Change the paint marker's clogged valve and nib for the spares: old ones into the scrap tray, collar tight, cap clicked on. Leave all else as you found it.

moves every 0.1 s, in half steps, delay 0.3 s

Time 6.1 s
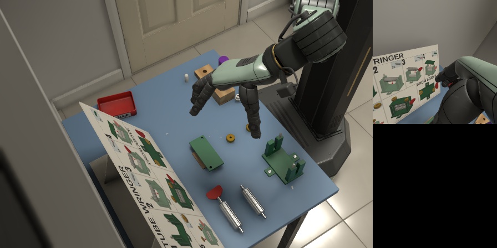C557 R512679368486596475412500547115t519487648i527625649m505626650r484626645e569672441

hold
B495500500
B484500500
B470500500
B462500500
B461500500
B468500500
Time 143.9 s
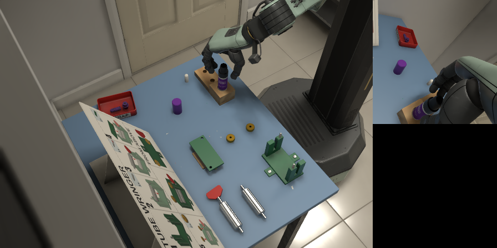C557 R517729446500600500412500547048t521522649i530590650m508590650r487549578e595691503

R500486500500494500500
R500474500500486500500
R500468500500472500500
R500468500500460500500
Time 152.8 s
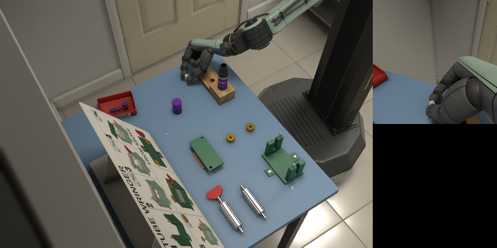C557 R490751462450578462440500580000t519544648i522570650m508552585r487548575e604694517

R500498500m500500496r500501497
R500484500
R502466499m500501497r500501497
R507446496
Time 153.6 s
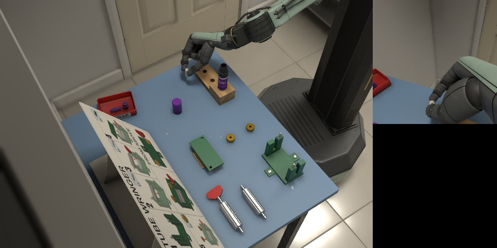C557 R491741461450578462440500580000t519545648i522570650m508553577r487550568e605694518

R554418469
R564428462499502498500
R569442459
R565464461499502498500
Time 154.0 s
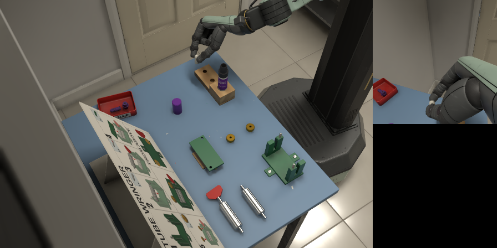C557 R500722457449578463442500581000t519545648i522570650m508554576r487551567e606694519

R557488467
R535510477
R513524491t503509497
R502520499
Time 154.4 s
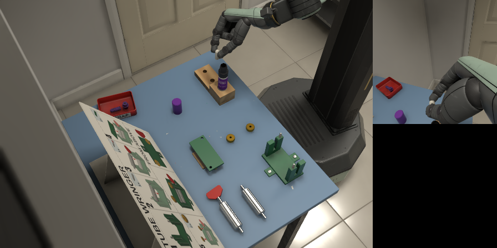C557 R515711449449578463443501582000t519545648i522570650m508554576r487551567e606694517

hold
hold
hold
hold
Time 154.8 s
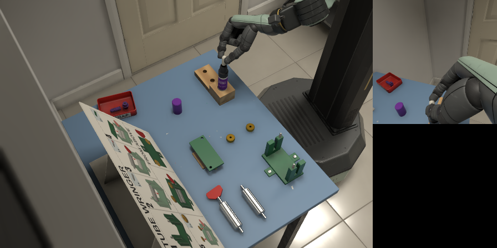C557 R518715447449578463443502582000t520544648i522570650m508554576r487551567e607694517

R498502501
R498506501
R500510500
R500510500
R500510500
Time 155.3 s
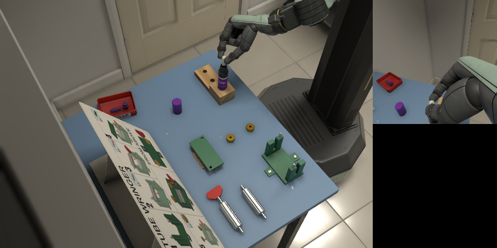C557 R518715447449578463443502582000t520544648i522570650m508554576r487551567e607694517

R500510500
R500510500
R500510500
R500510500
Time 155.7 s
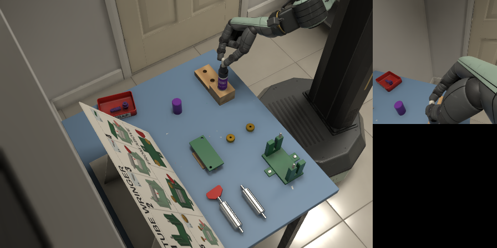C557 R518717447449578463443502582000t520544648i522570650m508554576r487551567e607694518

R500508500
hold
hold
hold
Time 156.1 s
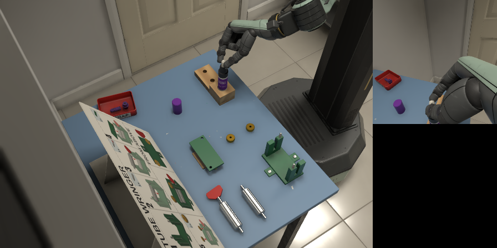C557 R518720447449578463443502582000t520544648i522570650m508554576r487551567e608694518

Rt501505499i500494498
Rt500501500i500499500
Rt500499500i500501500
hold
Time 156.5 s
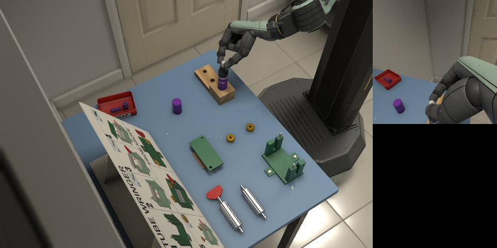C557 R518720447449578463443502582000t520544648i522570650m508554576r487551567e608694518

Rt500499500i500501500
Ri500501500
Rt501496500i500505500
Rt500492500i499508500m500498504r500498505
Rt500492500i499506500m500499504r500497508
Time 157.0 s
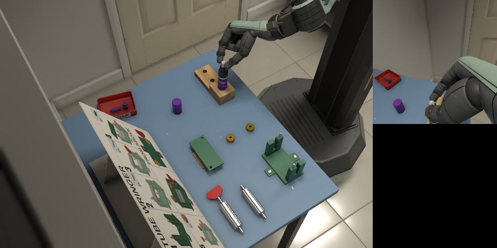C557 R518720447449578463443502582002t519542649i522572651m508554576r487551567e608694518

Rm500499509r500498509
Rm500500505r500499506
Rr500500504
Rm500500503
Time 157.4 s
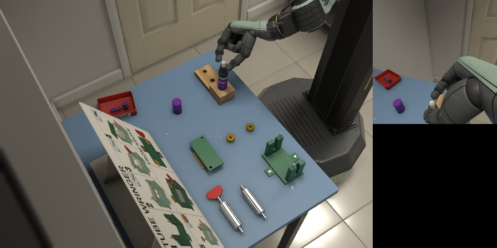C557 R518720447449578463443502582012t520534649i521579651m508553580r487549574e608694518

hold
Rr500500501
Rm500500503
hold
R505492504t500497500i499502499
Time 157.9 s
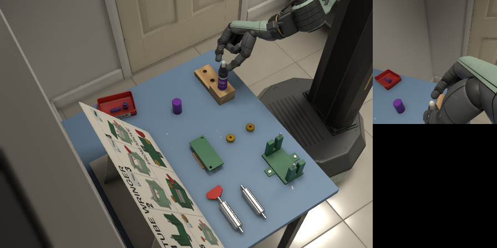C557 R518720447449578463443502582013t520533649i521579651m508552587r487548579e608694518

R514476510t500494500i499506499
R508466509498496501500t500491500i499509500
R481468501499490503500
R452482489499482503500
R428504479498470504500
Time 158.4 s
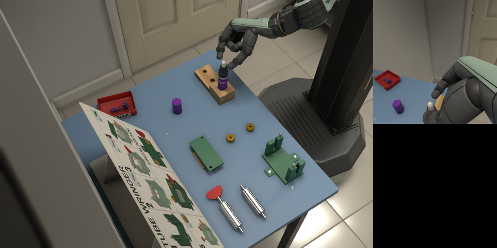C557 R519717448449578463443502582017t519531649i520582650m508552589r487548580e608694519

R415522477496464505500
R415530480494460506500
R419536487493458507500
R423544494493458507500
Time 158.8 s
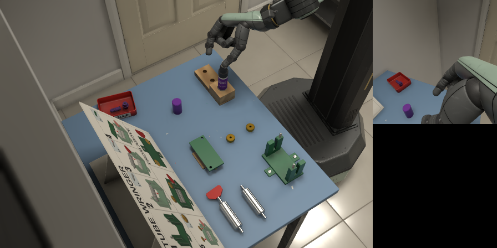C557 R510714445454577455432502573027t519524649i520588650m508552589r487548580e607694519

R432550500493462507500
R446552505493468504500
R456552510495472503500
R474556515495474503500
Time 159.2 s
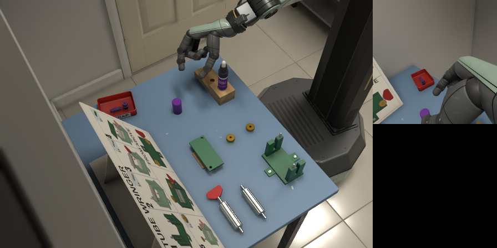C557 R492722441468573440412501548027t519524649i520588650m508552589r487548580e604694518

R494562521495478503500
R503558515495484503500
R503544498497490502500
R502528489
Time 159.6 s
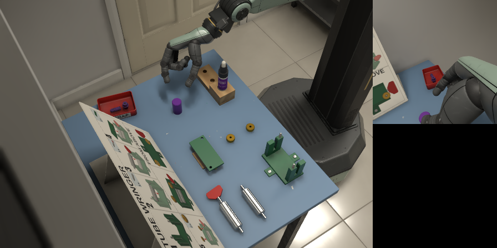C557 R483734442482570431403501526027t519524649i520588650m508552589r487548580e600694517

R502514492
hold
hold
hold
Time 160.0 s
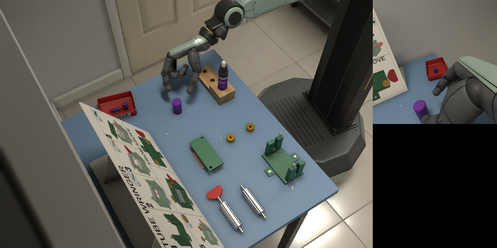C557 R484743442487568428401500517027t519524649i520588650m508552589r487548580e598694517

hold
R497510488t500501500i500499500
R493522476t500505499i500495499m500500499r500500499
R493526471t500502500i500498500m499500500r500501500
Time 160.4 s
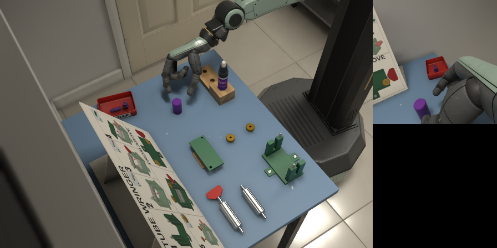C557 R484744442487568428402500517027t519524649i520588650m508552589r487548580e598694517

R494526473t500502500i500498500r500501500
R494524477t500504500i500495500m500500499r500500499
R496516483t500499500i500499500m500500501r500499500
R501508490t500499500
